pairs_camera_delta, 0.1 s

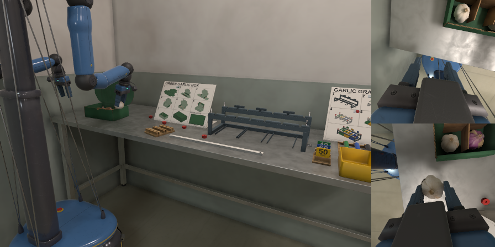R -410 -124 1543, -28 90 34, 34 -24 91, 48. L -763 -181 1584, 8 89 45, 90 13 -42, 55. Base. Camera 435, 1 -96 -27

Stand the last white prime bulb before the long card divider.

R: position x=-40 y=-19 z=+42 rotation rx=+0.6 ry=+1.9 rz=+0.8 grip=-3 | L: position x=+0 y=+0 z=+0 | base forward=+0 left=+0 turn_left=+0.0
